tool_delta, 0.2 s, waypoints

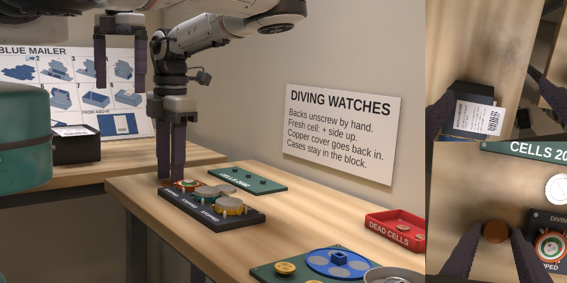R -78 257 888, 1 100 0, 55 0 -84, 46. L -218 97 1093, 0 100 0, 78 0 -62, 128. Base. Camera 277, 1 20 98, 100 -3 0

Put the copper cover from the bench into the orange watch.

R500500504500499501495 L500501500 B500500500
